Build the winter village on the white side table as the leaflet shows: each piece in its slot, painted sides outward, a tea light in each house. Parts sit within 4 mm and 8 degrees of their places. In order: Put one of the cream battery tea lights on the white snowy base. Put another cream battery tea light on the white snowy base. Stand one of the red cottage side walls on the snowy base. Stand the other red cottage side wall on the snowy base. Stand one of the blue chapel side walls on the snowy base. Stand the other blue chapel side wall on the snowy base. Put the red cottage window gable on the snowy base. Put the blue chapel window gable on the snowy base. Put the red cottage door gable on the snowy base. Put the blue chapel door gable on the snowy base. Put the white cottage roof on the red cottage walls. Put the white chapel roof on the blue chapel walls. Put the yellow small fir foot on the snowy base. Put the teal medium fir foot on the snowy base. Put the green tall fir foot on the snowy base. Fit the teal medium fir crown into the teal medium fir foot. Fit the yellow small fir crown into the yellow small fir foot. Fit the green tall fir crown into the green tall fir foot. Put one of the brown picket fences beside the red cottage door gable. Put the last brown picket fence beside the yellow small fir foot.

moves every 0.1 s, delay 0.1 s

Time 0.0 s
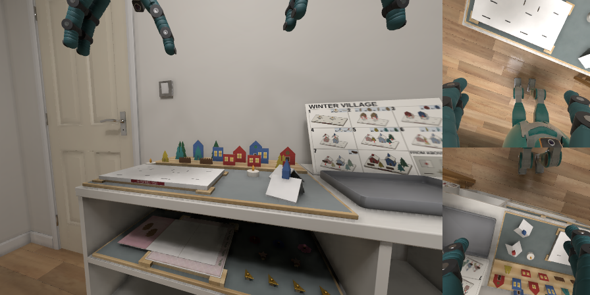C505 R546458306501600500400501494126t500425646i512574647m488574647e608435286 L461462316500600500600500505126t500575645i512426647m488426647e402438287 E497505

hold
E490503
E464510
E432520
E406527
E399530
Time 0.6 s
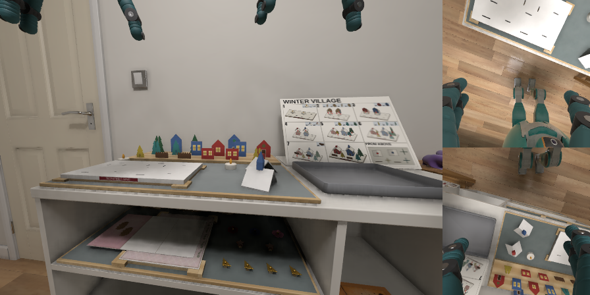C508 R535458310501600500402501481126t500425646i512574647m488574647e599435299 L450461308500600500598500519126t500575645i512426647m488426647e395438272 E487508

E413525
E444516
hold
hold
hold
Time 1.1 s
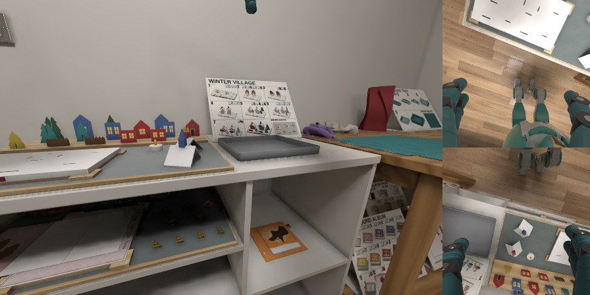C514 R497455320501600500418501443126t500425646i512574647m488574647e559432336 L419458285500600500583500556126t500575645i512426647m488426647e383435229 E466514

hold
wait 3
B504503502
B512509505
B521515508
B529521512
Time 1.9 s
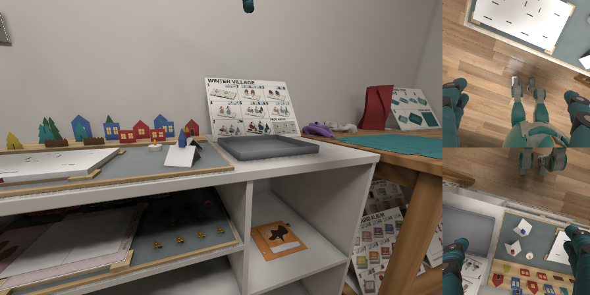C515 R497456316500600501418500443126t500425646i512574647m488574647e559433333 L420459280499600501582500557126t500575645i512426647m488426647e383436225 E466514

B536526515
B541530517
B545533518
B548535519
B549536520
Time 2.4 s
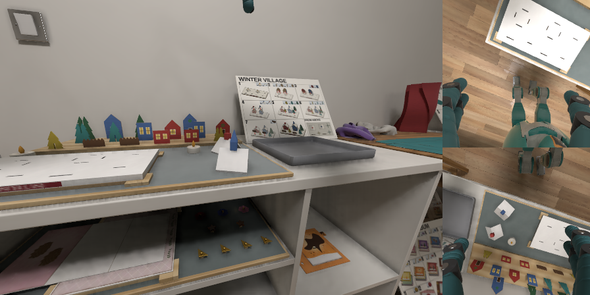C514 R494455318500600500420501440126t500425646i512574647m488574647e555432336 L418458279500600500580500560126t500575645i512426647m488426647e384435222 E466514

B548536520
B545534519
B542531518
B537527516
B531522513
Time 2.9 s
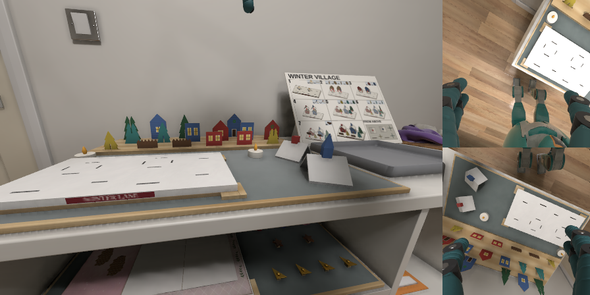C515 R496456318501600500418501443126t500425646i512574647m488574647e559433333 L418460282500600500583500556126t500575645i512426647m488426647e383436227 E466514

B523517509
B515511506
B507505503
hold
hold
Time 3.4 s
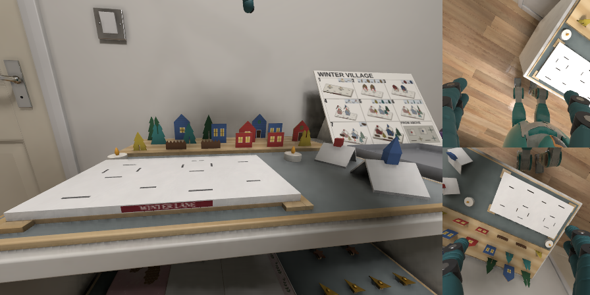C514 R498457318501600500418501442126t500425646i512574647m488574647e561434334 L421461282500600500582500557126t500575645i512426647m488426647e386437226 E466514

hold
hold
hold
hold
hold
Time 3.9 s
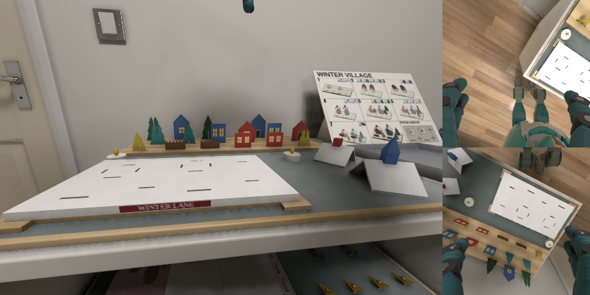C514 R501455318501600500418501443126t500425646i512574647m488574647e563432334 L423458283500600500583500556126t500575645i512426647m488426647e387435227 E466514

R493508502500502500500t500506500i500494500m500494500e498499500 L494504494e496498490
R483518504500504500500t500512500i500488500m500488500e495496499 L487509487e492496477
R472529507500507500500i500489500m500489500e489496500 L477515477e489495461
R463539510500509500500t500510499i500490499m500490499e479503504 L469520469e487498450
R457545512500511500500t500507500i500489500m500489500e470511507 L464524464e486506446
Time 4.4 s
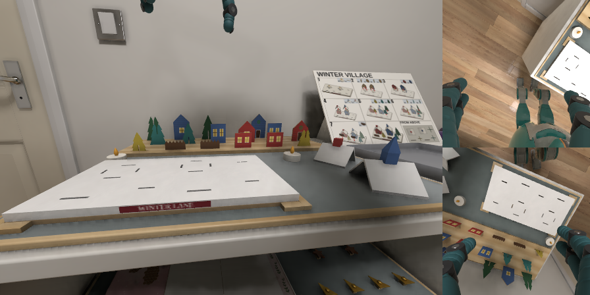C514 R492465321501600500413501450109t500436646i512562647m488562647e561431334 L416464275500600500583500556126t500575645i512426647m488426647e384434218 E466514

R454548512500512501500t500506500i500489500m500489500e466516508 L462525462e488513446
R454549512501512501500t500506500i500488500m500488500e464518507 L464525463e492515450
R455549512501511501500t500506500i500489500m500489500e462520505 L467522467e497512455
R455549512500511501500t500507500i500489500m500489500e461521502 L475516475499500500500
R454549513500512501500t500508500i500490500m500490500e461528501 L484510484
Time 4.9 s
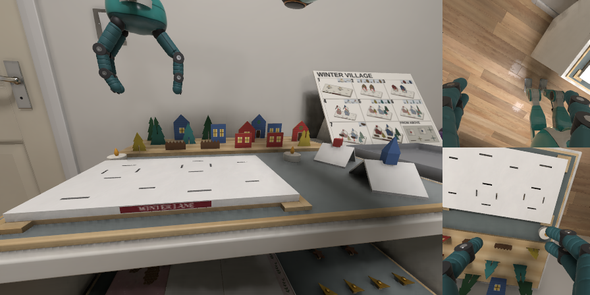C514 R467491327501600500405501469083t500446646i512546647m488546647e542440337 L397477257500600500583500556126t500575645i512426647m488426647e379439189 E466514

R455547513500512501500t500509500i500495500m500495500 L493505493
R459544511500510501500t500509500i500496500m500496500 L498502498
R470533508501508501500t500509500
R480521505501505501500t500500499i500497500m500497500
R490510503t500510498i500488498m500488498
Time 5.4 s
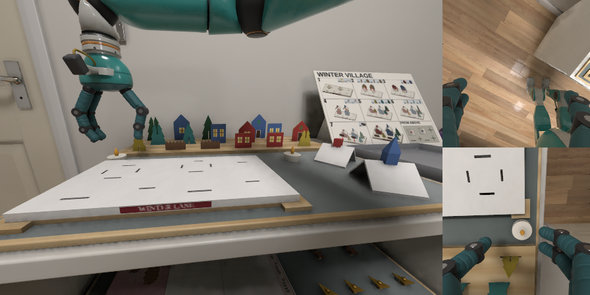C514 R447513333501600500401501487063t500459646i512538647m488538647e521453335 L394479253500600500583500556126t500575645i512426647m488426647e379441184 E466514

R497503501500501501500t500502500i500498500m500498500
Rt500513499i500492499m500492499
R500500500t500499501i500505501m500505501
R500502500
R500509500
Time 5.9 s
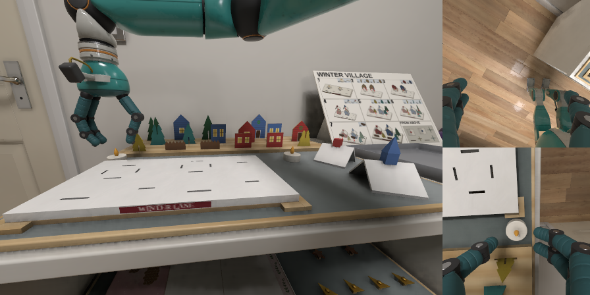C514 R445515333500600500401500489050t500465645i512533646m488533646e519455335 L394478254500600500583500556126t500575645i512426647m488426647e379441184 E466514

R500518499t500498500i500503500m500503500
R500522499
R499520500
R500512500
R500504500
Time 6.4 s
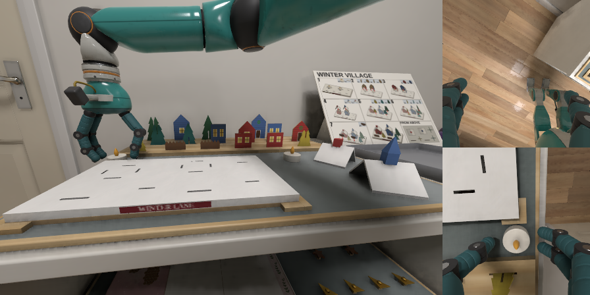C514 R445524333500600500401500489058t500462645i512537647m488537647e519460335 L394478254500600500583500556126t500575645i512426647m488426647e379441184 E466514

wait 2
Rt500504500i500496500m500496500
Rt500505500i500495500m500495500
Rt500505500i500495500m500495500
Rt500505500i500495500m500495500
Rt500505500i500495500m500495500
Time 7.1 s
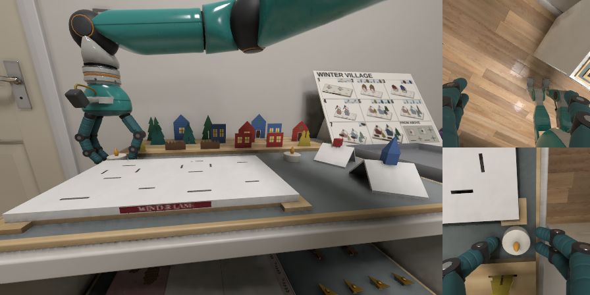C514 R445524333500600500401500489049t500467646i512533647m488533647e519460335 L394478254500600500583500556126t500575645i512426647m488426647e379441184 E466514

Rt500505500i500495500m500495500
Rt500505500i500495500m500495500
Rt500505500i500495500m500495500
Rt500505500i500494500m500494500
Rt500505500i500494500m500494500
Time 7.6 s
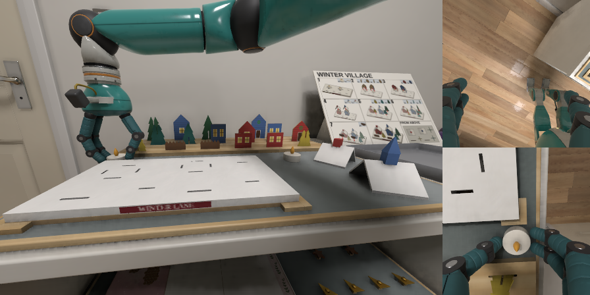C514 R445524333500600500401500489033t500474646i512525647m488525647e519460335 L394478254500600500583500556126t500575645i512426647m488426647e379441184 E466514

Rt500505500i500494500m500494500
Rt500503499i500498499m500498499
Rt500508497i500495498m500494498
Rt500513495i500491496m500491496
R500498500t500514495i500490497m500490497
R500489500i500490497m500489497e500490499
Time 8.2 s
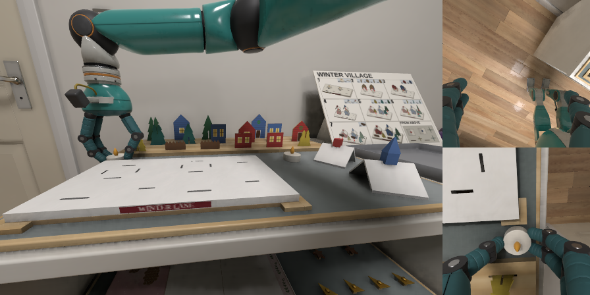C514 R445524333500600500401500489029t500476645i512523646m488523646e519460335 L394478254500600500583500556126t500575645i512426647m488426647e379441184 E466514

R503480496
R515479481
R527484464
R535488455
R535493455e522490506
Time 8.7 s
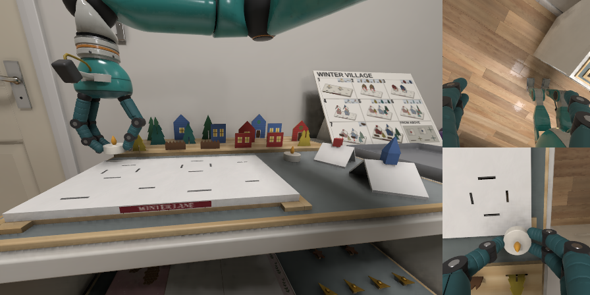C514 R453515323500600500401500489029t500477645i512523646m488523647e524454337 L394478254500600500583500556126t500575645i512426647m488426647e379441184 E466514

R524504469e512495503
R511514485
R504513496
R501505499
hold
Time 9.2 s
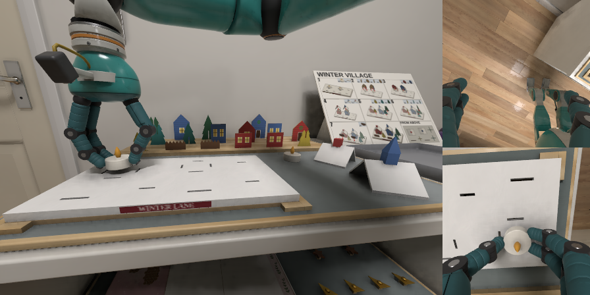C514 R462518312500600500401500489029t500477645i512523646m488523647e530453339 L394479254500600500583500556126t500575645i512426647m488426647e379441184 E466514

hold
R500501500
R500502500
R500503500
R500504500
R500504500
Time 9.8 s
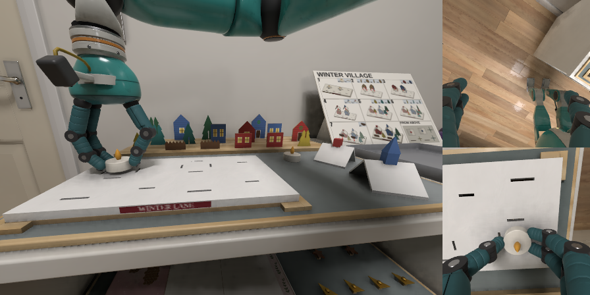C514 R462520311500600500401500489029t500477645i512523646m488523647e530454339 L394478254500600500583500556126t500575645i512426647m488426647e379441184 E466514

R500503500
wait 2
Rt500510497i500492498m500492498
Rt500503499i500497499m500497499
Rt500499500i500501500m500501500
Rt500498500i500502500m500502500
Rt500497500i500503500m500503500
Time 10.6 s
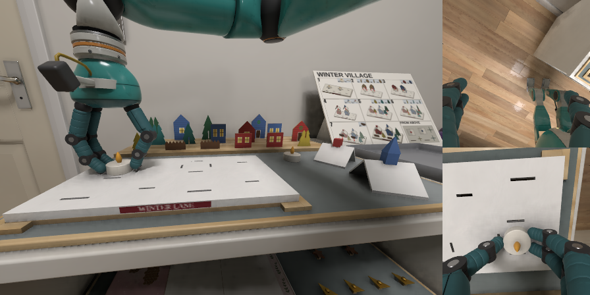C514 R462520311500600500401500489032t500475645i512524646m488524647e530454339 L394478254500600500583500556126t500575645i512426647m488426647e379441184 E466514

Rt500496500i500504500m500504500
Rt500491500i500509500m500510500
Rm500508500
hold
Ri500503500
R500499500
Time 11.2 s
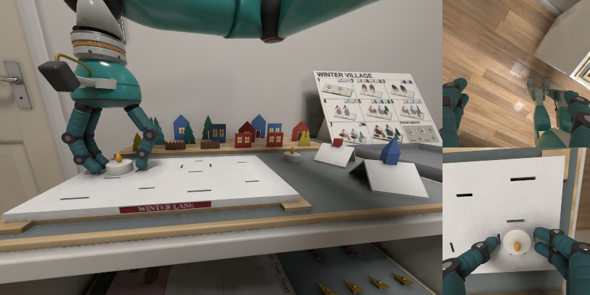C514 R462520311500600500401500489050t500466645i512533647m488533647e530454339 L394478254500600500583500556126t500575645i512426647m488426647e379441184 E466514

R500491500
R501481501
R508472503
R518470505500499500500
R535480511500497500500
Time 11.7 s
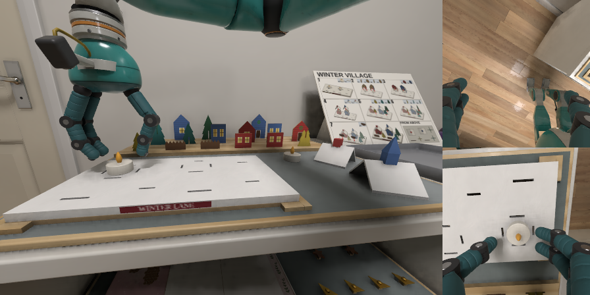C514 R463513312500600500401500489051t500465645i512534647m488534647e532451339 L394478254500600500583500556126t500575645i512426647m488426647e379441184 E466514

R550494516500496499500e552494505
R558503519500496499500e562496502
R559505519500496500500
R559505519500496500500
R559506519500496499500
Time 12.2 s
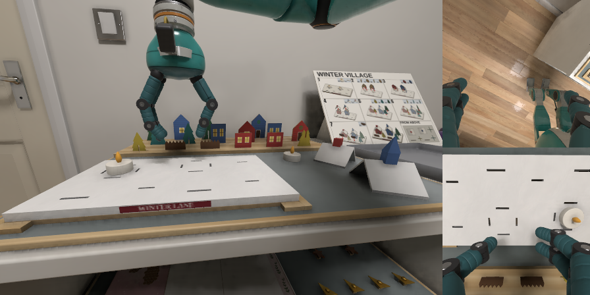C514 R490509320499600500402499482051t500465645i512534647m488534647e561448340 L394478254500600500583500556126t500575645i512426647m488426647e379441184 E466514

R560506520500496499500
R560506520500496499500
R559505519500497500500
R559505519500497500500
R556505518500496499500
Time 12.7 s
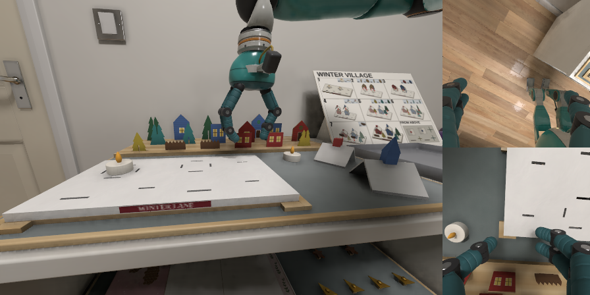C514 R522512330499600500403499475051t500465645i512534647m488534647e596448326 L394478254500600500583500556126t500575645i512426647m488426647e379441184 E466514

R551505516500496499500
R538504513
R525502509500498499500e514500483
R512501504
hold
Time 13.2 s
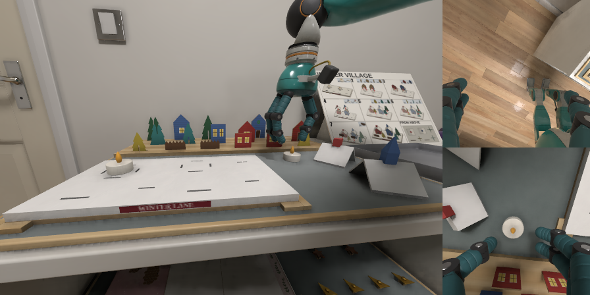C514 R546514337500600500405500470051t500465645i512534647m488534647e613445308 L394478254500600500583500556126t500575645i512426647m488426647e379441184 E466514

hold
hold
R499505497t500497500i500503500m500503500
R498510495500501500500
R499515497
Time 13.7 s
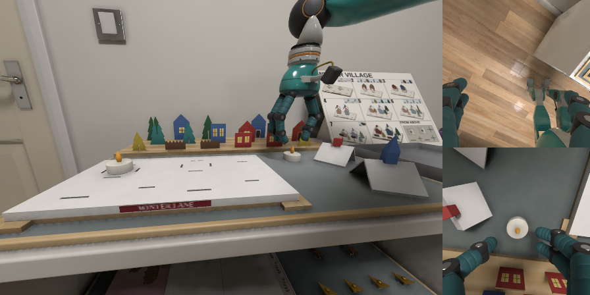C514 R547515337500600500405500469052t500465645i512534647m488534647e614445308 L394478254500600500583500556126t500575645i512426647m488426647e379441184 E466514

R500518499
R500518500
R500514500
R500508500
hold
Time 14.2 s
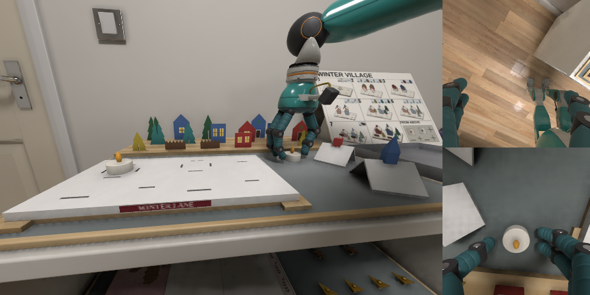C514 R547523336500600500405500470057t500463645i512536646m488536647e613446310 L394478254500600500583500556126t500575645i512426647m488426647e379441184 E466514

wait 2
Rt500505500i500495500m500495500
hold
Ri500495500m500495500
Rt500505500i500495500m500495500
Rt500505500i500495500m500495500
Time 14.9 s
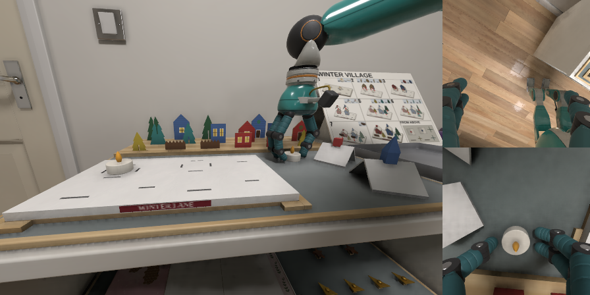C514 R546524336500600500405500470048t500467645i512532647m488532647e612446310 L394478254500600500583500556126t500575645i512426647m488426647e379441184 E466514

Rt500505500i500495500m500495500
Rt500505500i500495500m500495500
Rt500505500i500495500m500495500
Rt500505500i500495500m500495500
Rt500505500i500495500m500495500
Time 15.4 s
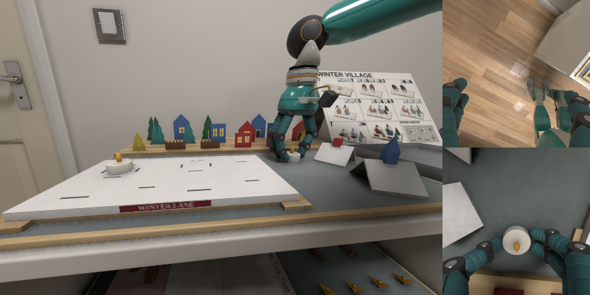C514 R546524336500600500405500470035t500474645i512525647m488525647e612446310 L394478254500600500583500556126t500575645i512426647m488426647e379441184 E466514

Rt500501500i500499500m500499500
Rt500505499i500497499m500496499
Rt500510497i500493498m500493498
Rt500514495i500490497m500490497
R500495500m500490497
R500484500t500513496i500489497m500489497
R487480495m500488497
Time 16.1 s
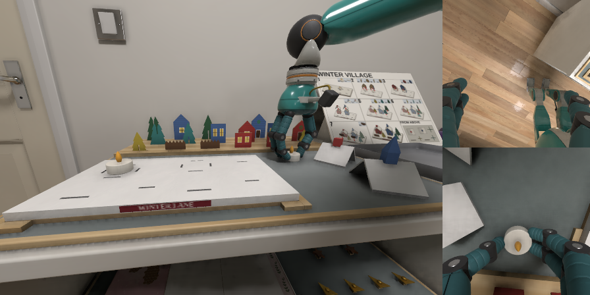C514 R546523336500600500405500470029t500477645i512523647m488523647e613445310 L394478254500600500583500556126t500575645i512426647m488426647e379441184 E466514

R466484488
R449489482m500489497
R440493478
R437495476e444505544
R436496476
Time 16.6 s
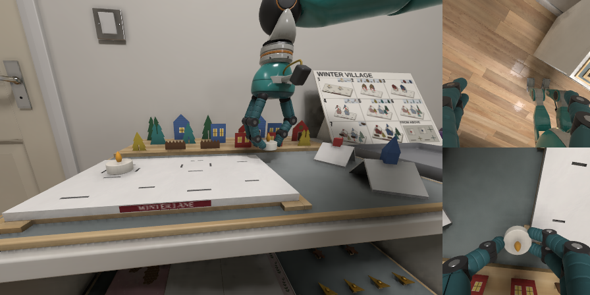C514 R527516330500600500405501470029t500477645i512523647m488523647e600448323 L394478254500600500583500556126t500575645i512426647m488426647e379441184 E466514

R438495477
R440496478
R453503483
R475513491
R492515496
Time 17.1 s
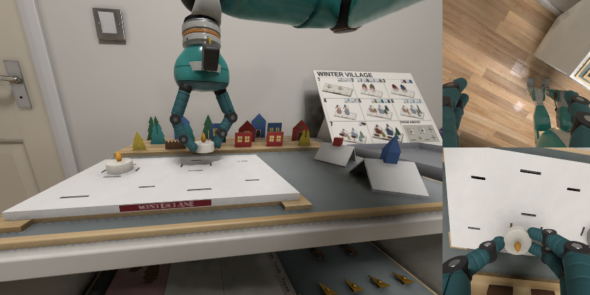C514 R493512315501600501405501470029t500477645i512523647m488523647e563448336 L392476250500600500583500556126t500575645i512426647m488426647e377438180 E466514

R499508499
hold
R500500500
hold
hold
R502501500
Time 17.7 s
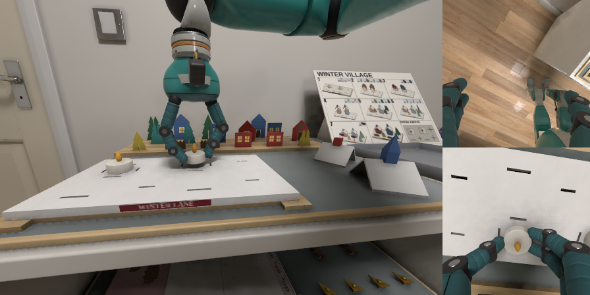C514 R491515314500600500405500470029t500477645i512523647m488523647e560450337 L392476250500600500583500556126t500575645i512426647m488426647e377438180 E466514

R502503500
R501504500
R500504500
R500504500
hold
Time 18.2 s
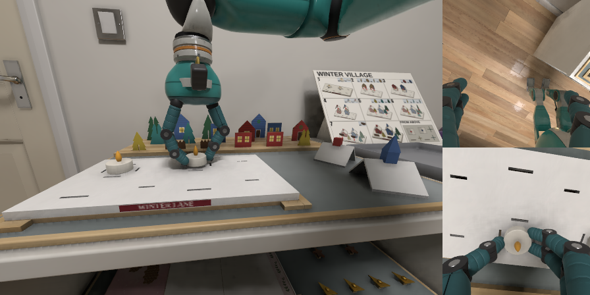C514 R491517314500600500405500470029t500477645i512523647m488523647e561450337 L392476250500600500583500556126t500575645i512426647m488426647e377438180 E466514

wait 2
Rt500507498i500495499m500495499
Rt500499500i500499500m500499500
Rt500498500i500502500m500502500
Rt500497500i500503500m500503500
Rt500497500i500504500m500504500
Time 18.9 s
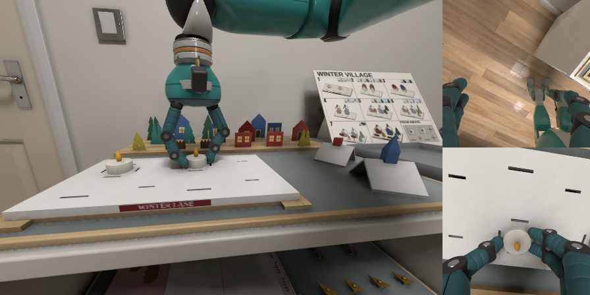C514 R491517314500600500405500470032t500475646i512524647m488523647e561451337 L392476250500600500583500556126t500575645i512426647m488426647e377438180 E466514

Rt500493500i500508500m500508500
Rt500492500i500508500m500509500
hold
hold
Rt500498500
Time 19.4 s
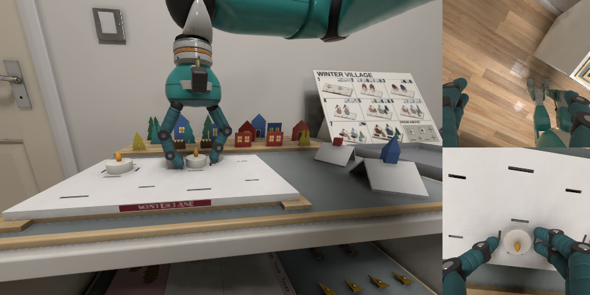C514 R491518314500600500405500470049t500467646i512532647m488533647e561451337 L392476250500600500583500556126t500575645i512426647m488426647e377438180 E466514

R500494500i500501500
R500484500e502490498
R506476506500506501500e512486495
R517475515500517501500e527487492
R527482523499526501500e537489488
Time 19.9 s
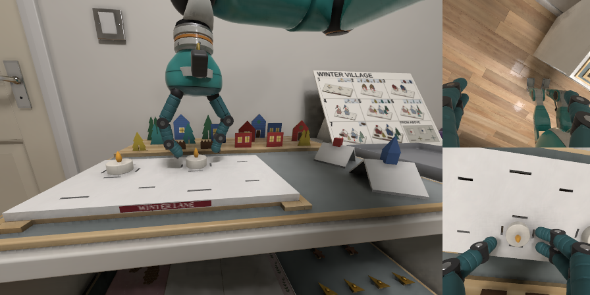C514 R494514318499600500404500473052t500465645i512534647m488534647e565450339 L394478254500600500583500556126t500575645i512426647m488426647e379441184 E466514

R533491528499533501500e543495486
R536498530500536501500e544500484
R538501531501537501500e541499481
R538501531501537501500e538498479
R537499531501537501500
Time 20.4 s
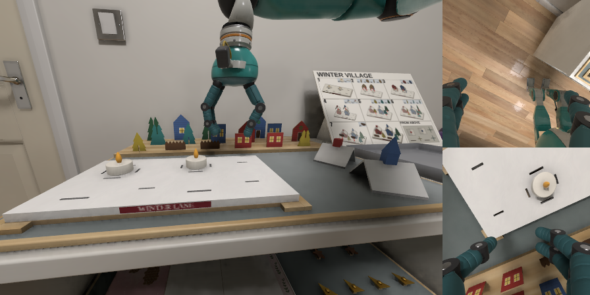C514 R512510333497600501406497534052t500465645i512534647m488534647e588447331 L394479254500600500583500556126t500575645i512426647m488426647e379441184 E466514

R536499531501537501500
R537501531501537501500
R537501531501537501500
R537500530501537501500
R532500527502533500500
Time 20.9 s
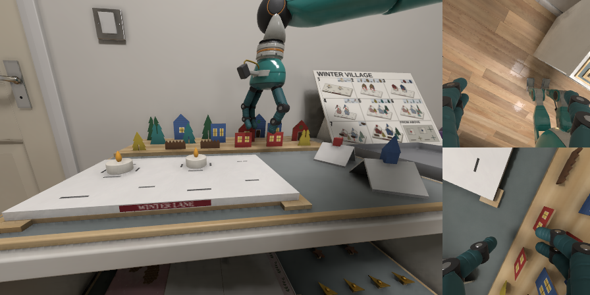C514 R532509350497600505451494587052t500465645i512534647m488534647e603446320 L394478254500600500583500556126t500575645i512426647m488426647e379441184 E466514

R525500521502525500500
R515500513501516500500
R506500505
R501500501
hold
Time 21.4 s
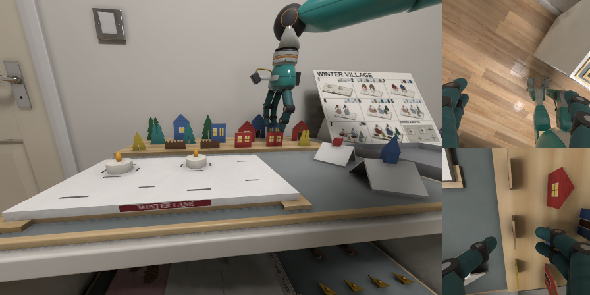C514 R544509359499600508489492599052t500465645i512534647m488534647e607446316 L394478254500600500583500556126t500575645i512426647m488426647e379441184 E466514

hold
R499506499t500508500i500491500m500491500
R499511498t500512500i500488500m500487500
R499514499t500512500i500488500
R500513500t500508498i500494498m500494498
R500508500t500503500i500497500m500497500
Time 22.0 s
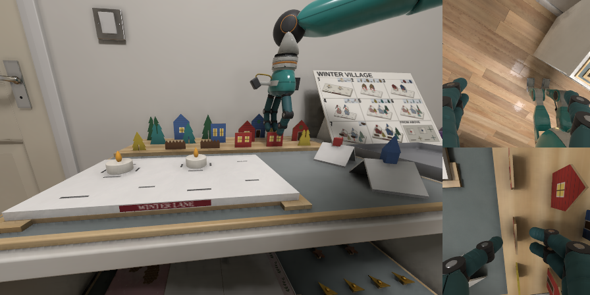C514 R544513359499600508488492599032t500475646i512524647m488524647e607447316 L394478254500600500583500556126t500575645i512426647m488426647e379441184 E466514

Rt500508498i500494498m500493498
Rt500515495i500488497m500487497
Rt500502500i500498500m500498500
Rt500499502i500500501m500500501
Rt500498503i500500502m500500502
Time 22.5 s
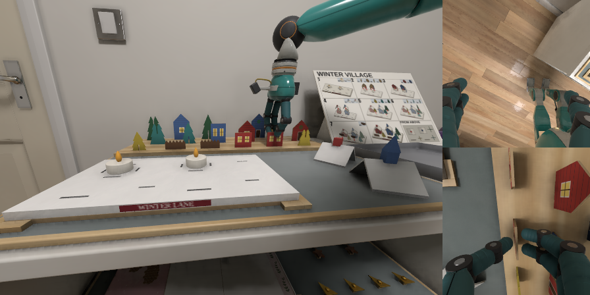C514 R544515359499600508488492599009t500488642i512514644m488514644e607447316 L394478254500600500583500556126t500575645i512426647m488426647e379441184 E466514

hold
Rt500504501i500497501m500496501
Rt500504500i500496500m500495500
Rt500504500i500496500m500495500
Rt500505500i500495500m500494500
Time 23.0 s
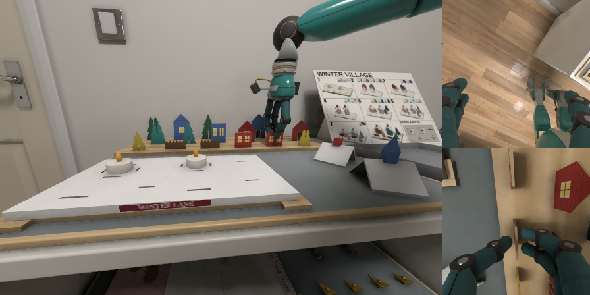C514 R544515359499600508488492599009t500487646i512514647m488513647e607447316 L394478254500600500583500556126t500575645i512426647m488426647e379441184 E466514

Rt500505500i500495500m500495500
Rt500504500i500495500m500495500
Rt500499500i500495500m500499500
Rt500506497i500496498m500495497
Rt500518491i500488494m500486493
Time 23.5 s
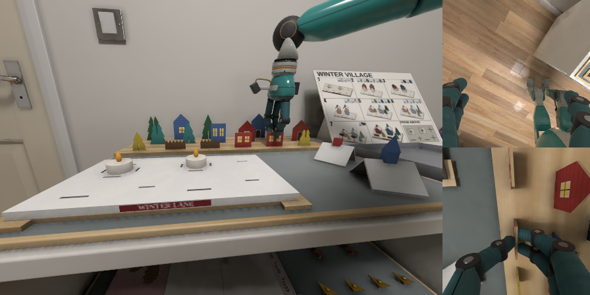C514 R544515359499600508488492599000t500491646i512509647m488508647e607447316 L394478254500600500583500556126t500575645i512426647m488426647e379441184 E466514

Rt500528483i500482489m500479488
Rt500528482i500479489m500478488
R500499500i500479489m500477488
R500490500i500479489
R498481499500499500500
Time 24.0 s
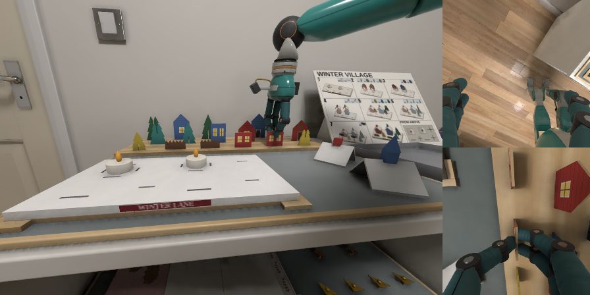C514 R544515359499600508488492599000t500493644i512507646m488507646e607447316 L394478254500600500583500556126t500575645i512426647m488426647e379441184 E466514

R488478492500493499500
R474481484500485499500
R458488474500475500500
R448494468500469500500e472498523
R444496465500466500500
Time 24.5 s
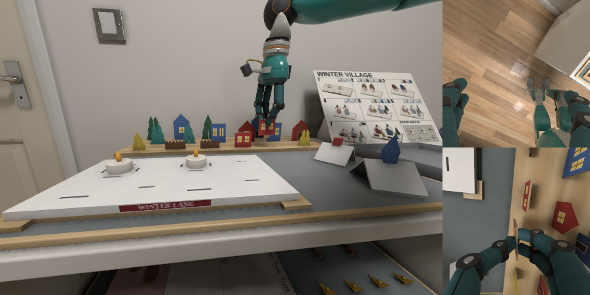C514 R530506350497600507461492592000t500493644i512507646m488507646e599446323 L394478254500600500583500556126t500575645i512426647m488426647e379441184 E466514

R443496464500466500500
R443498464499466500500
R443497464499466500500
R444497464499466501500e444500520
R444497464500466501500e441498515
